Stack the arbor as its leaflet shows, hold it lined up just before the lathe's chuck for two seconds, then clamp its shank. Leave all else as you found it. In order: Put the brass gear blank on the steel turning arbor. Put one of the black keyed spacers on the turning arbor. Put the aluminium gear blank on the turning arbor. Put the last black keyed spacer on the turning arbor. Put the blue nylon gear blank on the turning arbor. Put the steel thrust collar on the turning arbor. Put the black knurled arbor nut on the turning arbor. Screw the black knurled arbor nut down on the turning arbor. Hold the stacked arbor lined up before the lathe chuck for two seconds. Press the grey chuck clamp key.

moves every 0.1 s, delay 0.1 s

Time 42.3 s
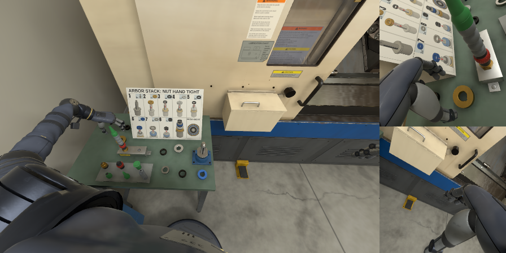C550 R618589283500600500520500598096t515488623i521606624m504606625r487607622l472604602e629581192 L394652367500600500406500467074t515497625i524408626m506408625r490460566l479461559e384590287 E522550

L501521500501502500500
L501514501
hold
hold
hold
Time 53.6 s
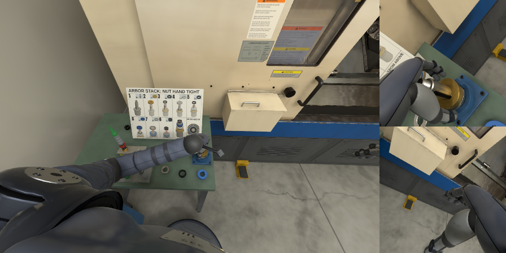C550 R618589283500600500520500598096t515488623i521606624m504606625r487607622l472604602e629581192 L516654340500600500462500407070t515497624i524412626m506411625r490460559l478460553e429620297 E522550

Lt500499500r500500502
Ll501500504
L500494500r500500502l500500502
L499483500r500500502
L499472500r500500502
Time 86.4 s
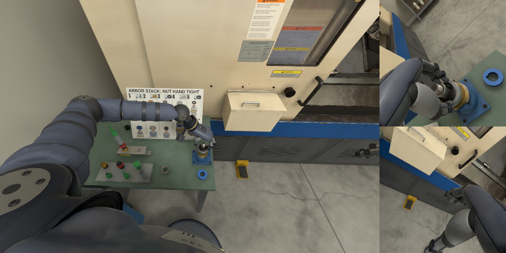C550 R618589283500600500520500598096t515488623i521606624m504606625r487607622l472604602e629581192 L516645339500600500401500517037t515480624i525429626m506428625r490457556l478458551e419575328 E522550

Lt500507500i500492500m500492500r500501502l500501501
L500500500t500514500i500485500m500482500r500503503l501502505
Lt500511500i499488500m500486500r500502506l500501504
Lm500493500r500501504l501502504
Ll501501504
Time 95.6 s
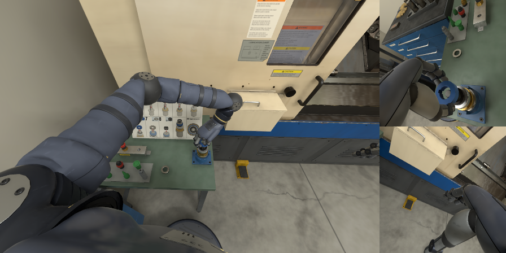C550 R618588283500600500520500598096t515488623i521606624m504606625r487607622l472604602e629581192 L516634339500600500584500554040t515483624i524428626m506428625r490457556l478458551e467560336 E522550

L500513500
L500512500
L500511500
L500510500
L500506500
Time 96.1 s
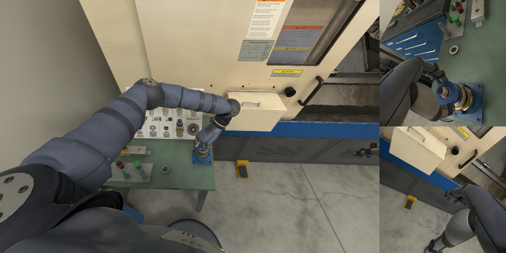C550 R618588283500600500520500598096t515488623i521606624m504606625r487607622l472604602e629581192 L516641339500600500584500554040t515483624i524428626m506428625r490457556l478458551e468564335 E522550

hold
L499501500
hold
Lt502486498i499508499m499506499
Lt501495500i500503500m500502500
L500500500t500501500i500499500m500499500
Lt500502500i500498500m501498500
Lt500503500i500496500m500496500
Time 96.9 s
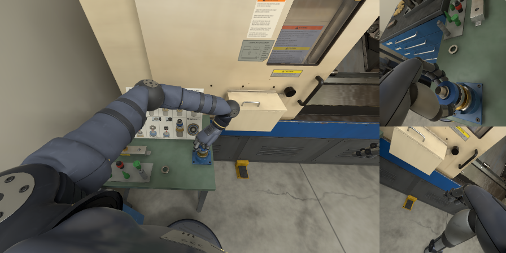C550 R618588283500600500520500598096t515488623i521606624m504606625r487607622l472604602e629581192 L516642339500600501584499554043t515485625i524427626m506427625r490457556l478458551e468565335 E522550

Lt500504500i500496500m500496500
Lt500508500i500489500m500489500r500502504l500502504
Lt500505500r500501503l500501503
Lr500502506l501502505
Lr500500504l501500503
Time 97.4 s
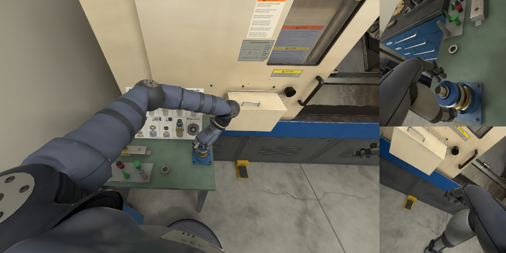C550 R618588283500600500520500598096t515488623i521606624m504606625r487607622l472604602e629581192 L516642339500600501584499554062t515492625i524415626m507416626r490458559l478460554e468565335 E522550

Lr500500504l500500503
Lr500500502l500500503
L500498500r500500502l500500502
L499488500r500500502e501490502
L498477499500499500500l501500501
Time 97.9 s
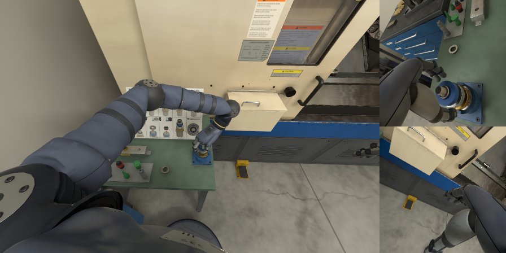C550 R618588283500600500520500598096t515488623i521606624m504606625r487607622l472604602e629581192 L516641339500600500584500554063t515493625i524414626m507415625r490459564l478460559e468565335 E522550

L491472497500495500500r500501501
L481475493499489501500
L467486489499481500500l500501500
L455499484500475500500
L450505482500473500500e436500499
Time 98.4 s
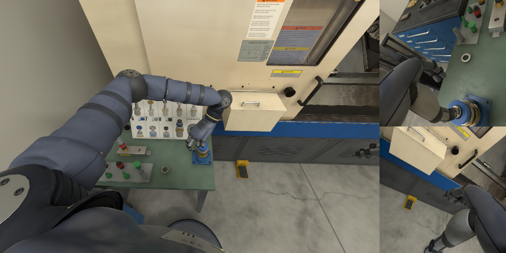C550 R618588283500600500520500598096t515488623i521606624m504606625r487607622l472604602e628581192 L505631335500600500571500570063t515493625i524414626m507415625r490460566l479461559e456559337 E522550

L449505482499472500500e437500494
L450504482499472500500e435500488
L452506481499472500500e435502482
L456509483499472500500e440500478
L461515486499472500500
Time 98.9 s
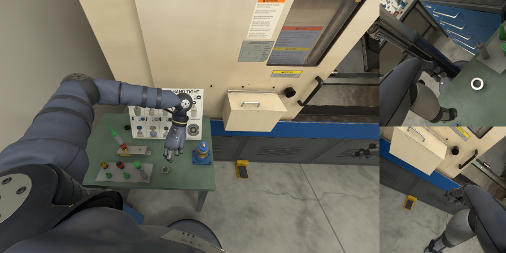C550 R618589283500600500520500598096t515488623i521606624m504606625r487607622l472604602e629581192 L479634325500600501527499596063t515493625i524414626m507415625r490460566l479461559e422560332 E522550

L471524490500472500500
L481534493500472500500
L491540497499474500500
L497542500499476500500
L500535500500481500500
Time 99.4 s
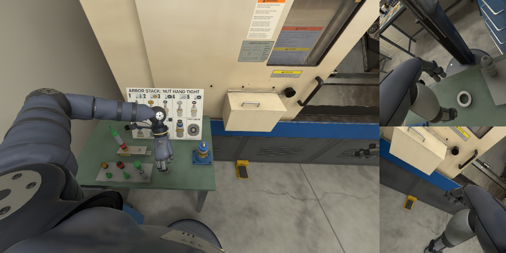C550 R618588283500600500520500598096t515488623i521606624m504606625r487607622l472604602e629581192 L468650321500600500477500597063t515493625i524414626m507415625r490460566l479461559e403564322 E522550

L500526500501486500500e498507497
L500513500501493500500
L499504500
L500500500
hold
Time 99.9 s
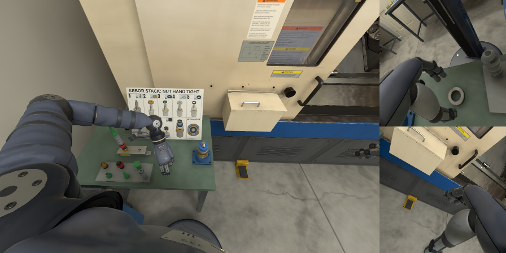C550 R618588283500600500520500598096t515488623i521606624m504606625r487607622l472604602e629581192 L468660321499600500460500592063t515493625i524414626m507415625r490460566l479461559e402568320 E522550

hold
hold
L500511499500500499500t500499500m500501500
L501521499t500493500i500502500m500504500r500500499l500499499
L500522500t500499500i500499500m500501500r500500501l501500500
L500517501t500493499i500504499m500504499r500500499l500500499
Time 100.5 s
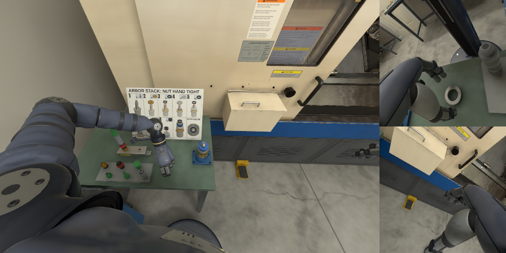C550 R618588283500600500520500598096t515488623i521606624m504606625r487607622l472604602e629581192 L468665321500600500461500592058t515489625i524415626m507417626r490460565l478461559e403571320 E522550

L500514500t500501500i500502500m500499500r500500501l500500501
L500512499i500501500
L500508499t500503500
L500503500
hold
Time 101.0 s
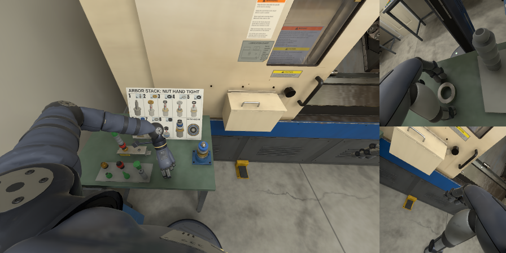C550 R618588283500600500520500598096t515488623i521606624m504606625r487607622l472604602e629581192 L468671321500600500461500592058t515489624i524417626m507417625r490460566l478461560e405575321 E522550

hold
Lt500495500i500505500m500505500
hold
Lt500495500i500505500m500505500
Lt500496500i500505500m500505500
Lt500496500i500505500m500505500
Lt500496500i500506500m500505500
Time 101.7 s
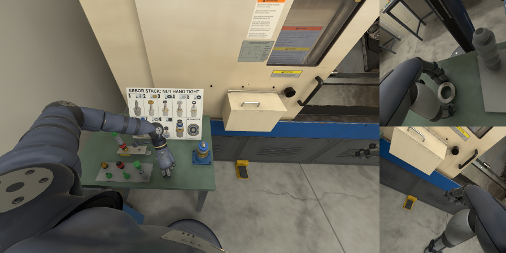C550 R618588283500600500520500598096t515488623i521606624m504606625r487607622l472604602e629581192 L468671321500600500461500592048t515485624i524422626m507423625r490460566l478461560e405575321 E522550

Lt500496500i500506500m500505500
Lt500496500i500506500m500505500
Lt500496500i500506500m500505500
Lt500501500i500504500m500500499
Lt500493499i499504499m500503499r500500499l501500499
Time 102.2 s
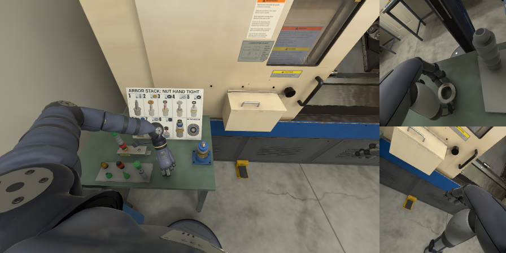C550 R618588283500600500520500598096t515488623i521606624m504606625r487607622l472604602e629581192 L468671321500600500461500592037t515481625i524429626m507430626r490460566l478461560e405575321 E522550

Lt501486497i499506498m500506498r500500497l501500497
Lt501481496i499508498m499508498
Lr500500497l501500497
Lt501482496i499510498m500509497r500500497
Lr500500497l500500498
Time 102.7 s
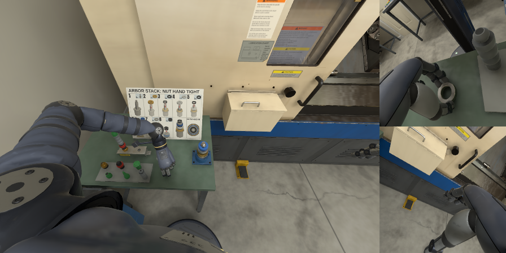C550 R618588283500600500520500598096t515488623i521606624m504606625r487607622l472604602e629581192 L468671321500600500460500592034t515479624i524430625m506430625r490460563l479461556e405575321 E522550

Li498510498r500500497l500500498
hold
Lr500499497l500499498
L500494500500499500500
L500483500
L500472500500496500500t502482496r500499498l500499498e488483497
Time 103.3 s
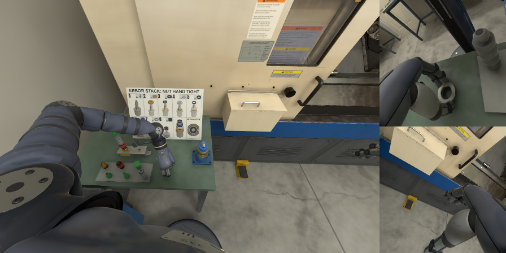C550 R618588283500600500520500598096t515488623i521606624m504606625r487607622l472604602e629581192 L468670321500600500460500592034t515479624i524430626m506430625r490459558l479460553e405574321 E522550

L499464500500491500500e483480493
L500457500500487500500e478479488
L500452500500484500500r499498499l500499500e475477484
L505451501499480500500
L514454505499477500500
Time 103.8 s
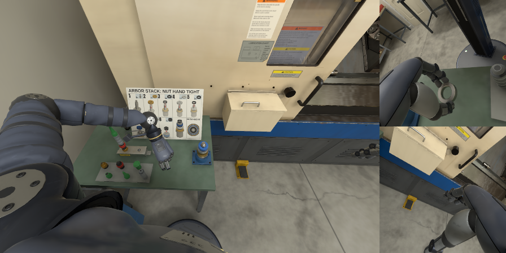C550 R618589283500600500520500598096t515488623i521606624m504606625r487607622l472604602e629581192 L468651321500600501444500583034t515479624i524430626m506431625r490458556l478459551e395564316 E522550

L526463510500477500500
L537474514500478500500
L545485516499479500500
L548492518499480500500e524498522
L548495518500481499500e528496523
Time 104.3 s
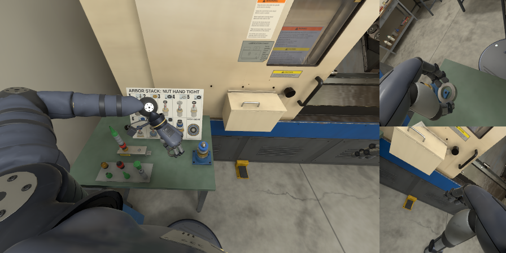C550 R618589283500600500520500598096t515488623i521606624m504606625r487607622l472604602e629581192 L483633327500600500415500553034t515479624i524430626m506431625r490457556l478458551e395559316 E522550

L548495518500481499500e530497522
L545496517500482500500
L543496515501483500500
L537497513501486500500
L528498511500489499500
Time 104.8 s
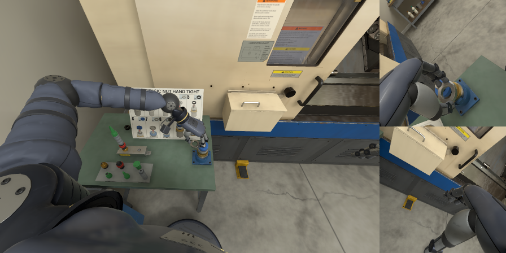C550 R618588283500600500520500598096t515488623i521606624m504606625r487607622l472604602e629581192 L508631336500600500402500522034t515479624i524430626m506431625r490457556l478458551e412558328 E522550

L517499507500493499500
L507499503501497500500
hold
hold
hold
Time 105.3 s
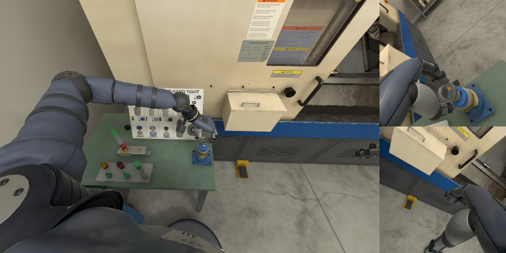C550 R618588283500600500520500598096t515488623i521606624m504606625r487607622l472604602e629581192 L516630339500600500401500511034t515479624i524430626m506431625r490457556l478458551e418557331 E522550

L500508500
L499516500
L499517499
L499514500
L500511500e503502501
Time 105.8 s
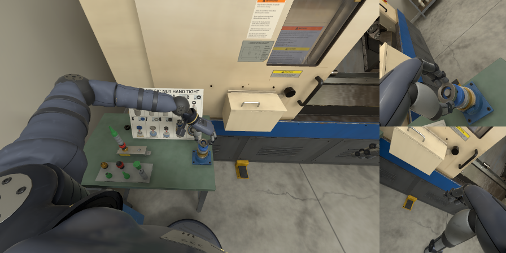C550 R618589283500600500520500598096t515488623i521606624m504606625r487607622l472604602e629581192 L516635339500600500401500511034t515479624i524430626m506431625r490457556l478458551e419560331 E522550

L500509499
L500505500
hold
hold
Lt501487497i499507498m500506498
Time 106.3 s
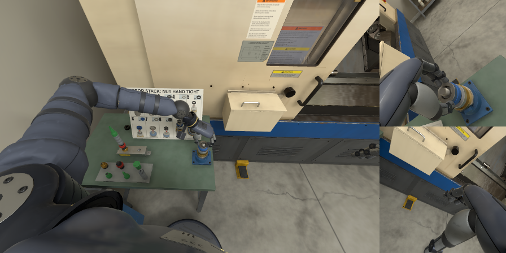C550 R618589283500600500520500598096t515488623i521606624m504606625r487607622l472604602e628581192 L516639339500600500401500511034t515479624i524430626m506431625r490457556l478458551e420561332 E522550

Lt500496500i500503500m500502500
L499500500t500501500i500499500m500499500
Lt500502500i500498500m500498500
Lt500503500i500497500m500497500
Lt500504500i500496500m500496500
Lt500507500i499491500m500490500r500502504l501502503
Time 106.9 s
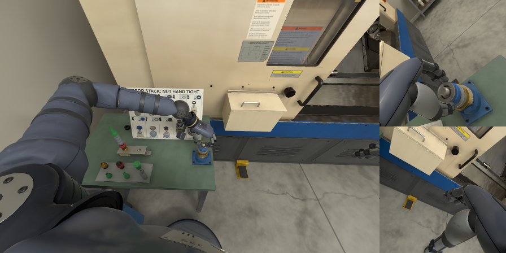C550 R618589283500600500520500598096t515488623i521606624m504606625r487607622l472604602e629581192 L516639339500600500401500511041t515482624i524426626m506427625r490457556l478458551e420561332 E522550

Lt500505500m500492500r500501504l500501503
Li500496500r500502507l500501504
hold
Lr500499503
Lr500500502l500500502
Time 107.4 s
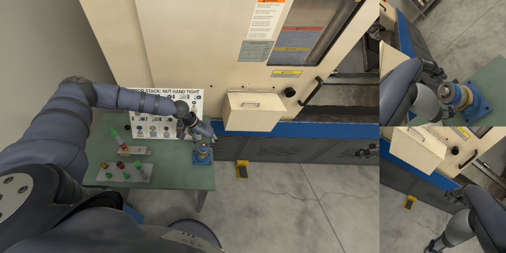C550 R618589283500600500520500598096t515488623i521606624m504606625r487607622l472604602e629581192 L516639339500600500401500511055t515488624i524419626m506418625r490460563l478460556e420561332 E522550

L500497500r500500502
L500486500
L497475502r500500501l501500501
L484471509
L470472518
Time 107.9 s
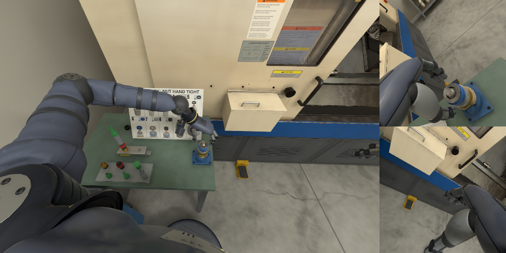C550 R618589283500600500520500598096t515488623i521606624m504606625r487607622l472604602e628581192 L515632340500600500401500511055t515488624i524419626m506418625r490459566l478460558e418559331 E522550

L460476524500501500500l500501501e470491485
L455479526e470493483
L455480528500501500500e472493483
L455481527l501500501
L456480527500501500500
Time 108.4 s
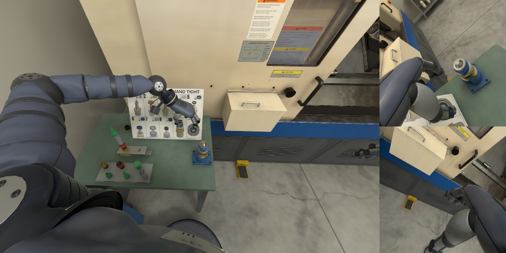C550 R618588283500600500520500598096t515488623i521606624m504606625r487607622l472604602e629581192 L493619353501600501401501513055t515488624i524419626m506418625r490459566l478461559e403554323 E522550

L455480527
L454482527
L453484526500498501500e487494489
L452486525499495501500e487494488
L450487524500492501500e487496487
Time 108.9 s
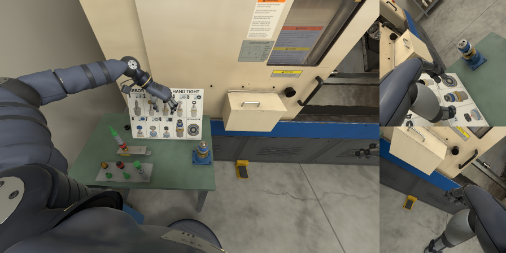C550 R618588283500600500520500598096t515488623i521606624m504606625r487607622l472604602e629582192 L468610367501600501401501511055t515488624i524419626m506418625r490459566l479461560e393553315 E522550

L449490522500490500500e486498485
L449492520500488500500
L448493520500486500500
L447494520500486501500
L448494520500486501500
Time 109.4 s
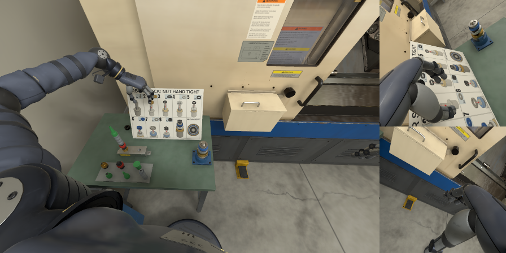C550 R618589283500600500520500598096t515488623i521606624m504606625r487607622l472604602e629582192 L440605378501600500401501490055t515488624i524419626m506418625r490459566l479461560e386552308 E522550

L448494519500486501500
L448493519500486500500
L448494519500486500500
L448496520500485500500
Re500501500 L449502520500484501500e505497507
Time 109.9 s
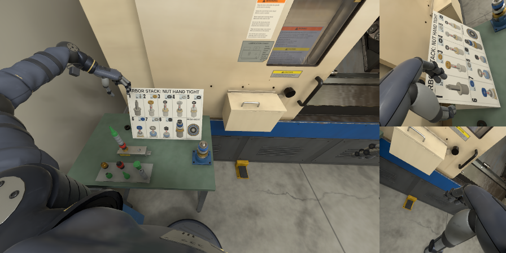C550 R618589283500600500520500598096t515488623i521606624m504606625r487607622l472604602e629582192 L412602389501600500407501464055t515488624i524419626m506418625r490459566l479461560e384552305 E522550

L454516519500481501500
L461529517500478501500
L471543512500477501500
L481550509500477500500
L491555503500477500500
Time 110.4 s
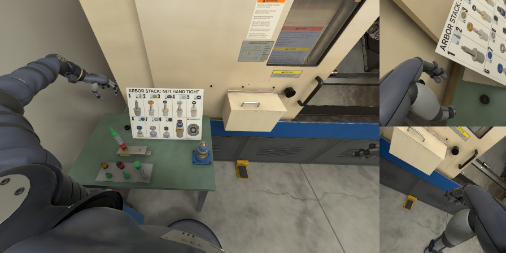C550 R618589283500600500520500598096t515488623i521606624m504606625r487607622l472604602e629582192 L391616397501600500427500432055t515488624i524419626m506418625r490459566l479461560e386554307 E522550

L500556498501477501500
L508556493501478501500
L514554490500479500500e496506493
L517552489500479500500e500504499
L516548489501481500500e503504504
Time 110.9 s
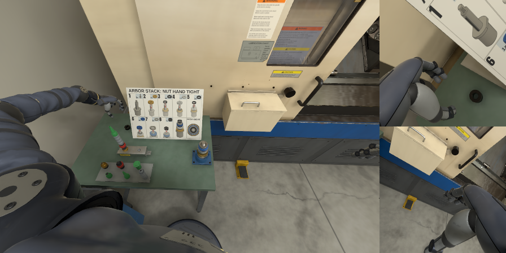C550 R618588283500600500520500598096t515488623i521606624m504606625r487607622l472604602e629582192 L392645395500600499460500408055t515488624i524419626m506418625r490459566l479461560e384560304 E522550

L513538491501485500500
L509527494500489500500
L505515497500494500500
hold
hold
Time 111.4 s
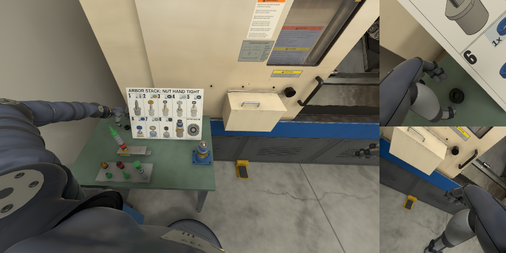C550 R618588283500600500520500598096t515488623i521606624m504606625r487607622l472604602e629581192 L397660391500600500480500402055t515488624i524419626m506418625r490459566l479461560e386561307 E522550

hold
hold
L501510500t500499500
L501519499t500494500i499503500m500503500
L501521499t500498500i500502500m500502500
L500516500t500494499i500503499m500503499l500500499
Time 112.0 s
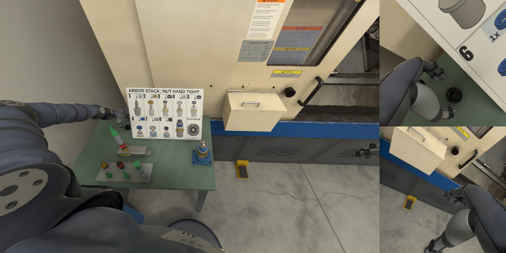C550 R618588283500600500520500598096t515488623i521606624m504606625r487607622l472604602e629581192 L397664391500600500480500402053t515486624i524419626m506419625r490459566l479461560e387564308 E522550

L500513500t500501500i500500499m500501500l500501500
L499511500500500500500i500499500
L500507499m500499500
hold
L500501500
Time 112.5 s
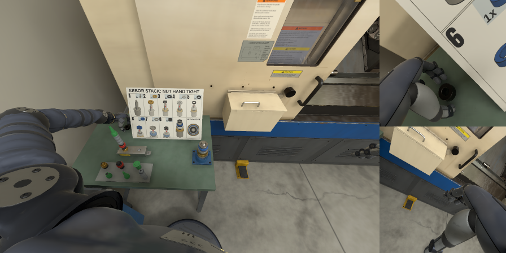C550 R618588283500600500520500598096t515488623i521606624m504606625r487607622l472604602e629581192 L397670391500600500480500402050t515485624i524420625m506421625r490459566l479461560e389570308 E522550

hold
hold
L500499500t500496500i500504500m500504500
Lt500495500i500505500
Lt500495500i500505500m500504500
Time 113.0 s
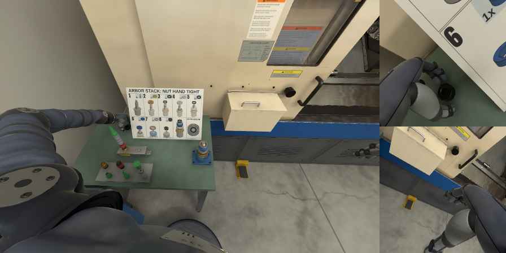C550 R618588283500600500520500598096t515488623i521606624m504606625r487607622l472604602e629581192 L398671391500600500480500402046t515484624i524423626m506422625r490459566l479461560e390570308 E522550

Lt500496500i500505500m500504500
Lt500496500i500505500m500504500
Lt500496500i500506500m500504500
Lt500496500i500506500m500504500
Lt500496500i500506500m500504501
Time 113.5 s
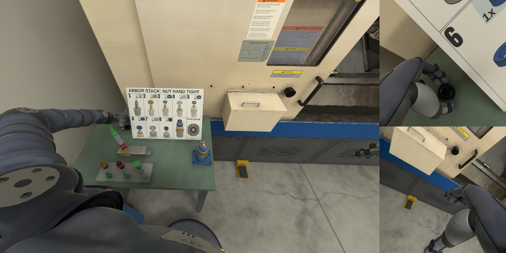C550 R618588283500600500520500598096t515488623i521606624m504606625r487607622l472604602e629581192 L397671391500600500480500402032t515477624i524431626m506429625r490459566l479461560e390570308 E522550

Lt500499500i500501500m500504501
Lt500501500m500505500
Lt500498499i499503499m500501499
Lt501489497i499507498m500504498r500500499l500499499
Lt501480495i499510497m500507497r500500497l501500497
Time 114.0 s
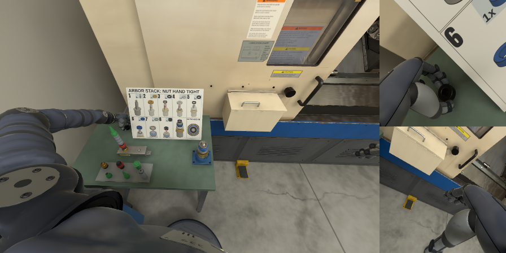C550 R618588283500600500520500598096t515488623i521606624m504606625r487607622l472604602e629581192 L397671391500600500480500402029t515477624i524433626m506433625r490459566l479461560e390570308 E522550

Lt502476494i499512497m500510497l501500497
Lr500500497l501499497
Lt502482495i498510497m499509497r500500497l501499497
Lt502485496i498509498m499507497
Lr500500497l500500498
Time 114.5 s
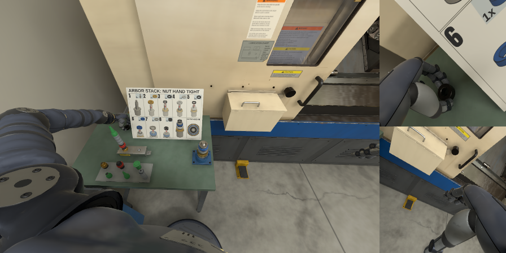C550 R618588283500600500520500598096t515488623i521606624m504606625r487607622l472604602e629581192 L397671391500600500480500402027t515475624i524434625m506433625r490460561l479460555e389570308 E522550

Ll500500498
L500498500r500499497l500500498
L499488500
L498476501500502500500
L493465504500508500500r500499499l500499499
